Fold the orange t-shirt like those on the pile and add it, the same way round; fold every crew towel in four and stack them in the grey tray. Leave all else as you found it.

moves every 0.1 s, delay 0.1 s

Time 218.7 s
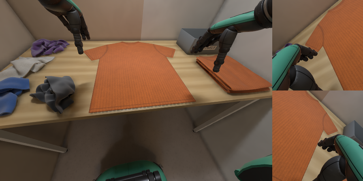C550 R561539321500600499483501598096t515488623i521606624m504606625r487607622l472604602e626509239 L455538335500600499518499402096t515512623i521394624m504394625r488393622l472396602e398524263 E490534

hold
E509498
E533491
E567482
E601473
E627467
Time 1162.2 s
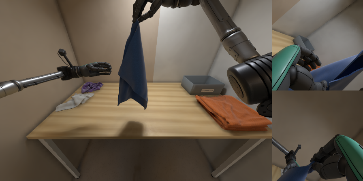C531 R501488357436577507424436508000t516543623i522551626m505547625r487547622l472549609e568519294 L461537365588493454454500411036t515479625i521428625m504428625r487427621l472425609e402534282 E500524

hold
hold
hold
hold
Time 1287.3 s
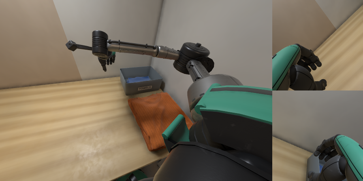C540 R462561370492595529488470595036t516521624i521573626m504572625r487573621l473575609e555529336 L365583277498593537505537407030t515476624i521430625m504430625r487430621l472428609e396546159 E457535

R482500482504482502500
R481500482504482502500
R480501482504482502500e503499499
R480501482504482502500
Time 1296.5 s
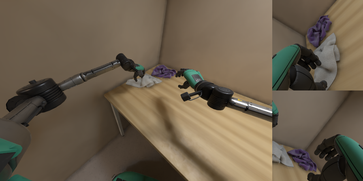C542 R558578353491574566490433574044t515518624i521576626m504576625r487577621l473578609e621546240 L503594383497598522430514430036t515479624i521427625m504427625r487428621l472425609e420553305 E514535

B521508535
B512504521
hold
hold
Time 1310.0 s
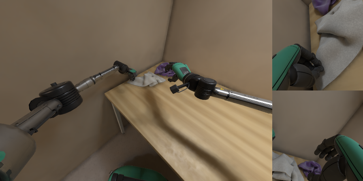C545 R546577358484574565482433572044t515518624i521576626m504576625r487577621l473578609e620545252 L490618398494599512443507418000t515445617i522445625m505456617r486438622l470436611e436560302 E509538

L499499498502501499500i499493500m500488502l501496499
L498500498502500498500
L499501497502500498500
L497501497502500499500
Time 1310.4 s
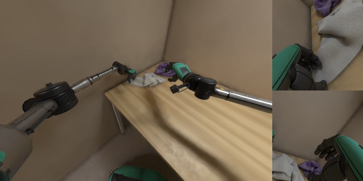C545 R546577358484574565482433572044t515518624i521576626m504576625r487577621l473578609e620545252 L490618397496599515442510419034t515478624i521428626m504429625r487428621l472426609e432559301 E509538

L498501497
L498503497
L498504497501500499500
L498505497
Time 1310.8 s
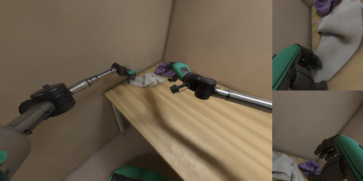C545 R546577358484574565482433572044t515518624i521576626m504576625r487577621l473578609e620545252 L489619396497598517443512419035t515479624i521428626m504428625r487427621l472425609e429560300 E509538

L498506498501501499500
L499506499
L499505500
L500503500
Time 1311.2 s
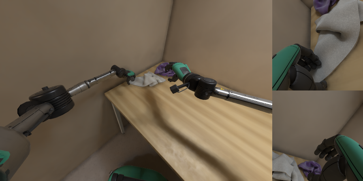C545 R546577358484574565482433572044t515518624i521576626m504576625r487577621l473578609e620545252 L488621396498598519442514420036t515479624i521427626m504428625r487427621l472425609e428562299 E509538

L500504499
hold
Lt501500500
Li500501499
hold
Lt502501501
hold
Lt501498500i500501500m500502500r500502500l500503500
L500504501t501495500i500503500m500505500r500505500l500505500
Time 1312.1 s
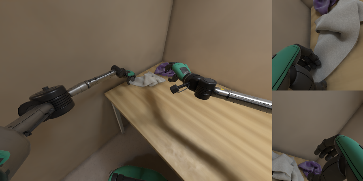C545 R545577358484574565482433572044t515518624i521576626m504576625r487577621l473578609e620545252 L488621396498598519442514420035t514478624i521428625m504428625r487427621l472425609e428562299 E509538

L501504502501500499500l500505500
L502504503503500498500i500503500m500505500r500505500l500505500
L502504503503500498500t501496500i500503500m500505500r500505500l500505500
L501504502504500498500t501496500i500503501m500505500l500505500
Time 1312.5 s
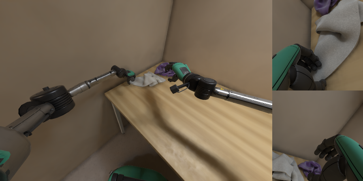C545 R545577359484574565482433572044t515518624i521576626m504576625r487577621l473578609e620545252 L489621397499598520442516420028t514475624i521431625m504433625r487433621l472431609e428562299 E509538

L501505502504501497500t501495500i500503501m500505500r500505500l500505500
L501505502505501496500t501495500i500504500m500505500r500505500l500505500
L501505502505501496500t501495500i500506500m500505500r500505500l500505500
L501505502505501496500t501496500i500506500m500505500r500505500l500505500
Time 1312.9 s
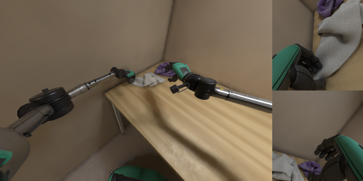C545 R546577359484574565482433572044t515518624i521576626m504576625r487577621l473578609e620545253 L489621398503597526442523422019t514471624i521435626m504439625r487439621l472437609e427564299 E509538

L501505503505501496500t501496500i500505500m500505500r500505500l500505500
L501505502505500497500t501496500i500506500m500505500r500505500l500505500
L501504502505500497500i500506500m500505500r500505500l500505500
L501504501504501497500t501497501i500506500m500505500r500505500l500505500
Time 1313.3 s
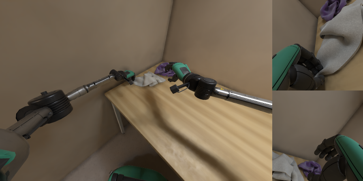C545 R546577359484574565482433572044t515518624i521576626m504576625r487577621l473578609e620545252 L490621399508594532443531424006t514465624i521441626m504445625r487445622l472443609e425566297 E509538

Lt501497501i500507500m500506500r500505500l500505500
Lt501495500i500507499m500506499r500505500l500505500
Lt501498500i500508498
L500505500500500500500t502481493i499512495m501508496
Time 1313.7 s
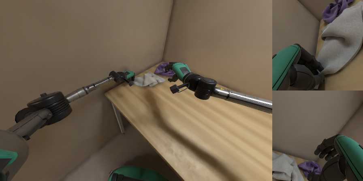C545 R546577359484574565482433572044t515518624i521576626m504576625r487577621l473578609e620545253 L490621399511593536443536426002t514464625i521446627m503448627r487450622l472449609e425567296 E509538

Lt505465484i498520491m502512494
Lt507454473i497526486m502516491
hold
hold
